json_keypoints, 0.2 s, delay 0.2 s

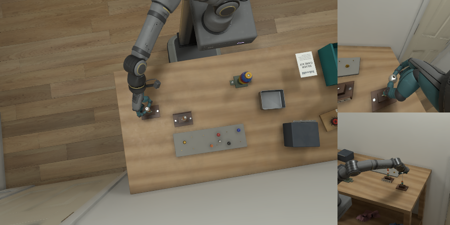R 458 -395 135, 26 37 -89, 73 -68 -7, 9, tips 15 24 91, 15 53 92, 5 38 52. Base. Camera 579 -324 1011, -11 2 -99, 16 99 0
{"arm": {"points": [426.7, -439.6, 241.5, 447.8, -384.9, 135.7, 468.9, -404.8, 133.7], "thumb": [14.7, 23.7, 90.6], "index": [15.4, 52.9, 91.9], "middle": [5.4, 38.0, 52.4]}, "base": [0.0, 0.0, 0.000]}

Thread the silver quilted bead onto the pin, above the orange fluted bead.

{"arm": {"points": [426.5, -438.9, 230.8, 450.8, -387.3, 124.8, 465.4, -401.0, 123.4], "thumb": [14.9, 28.9, 88.3], "index": [16.0, 47.1, 89.6], "middle": [5.4, 37.5, 53.0]}, "base": [0.1, 0.2, 0.000]}
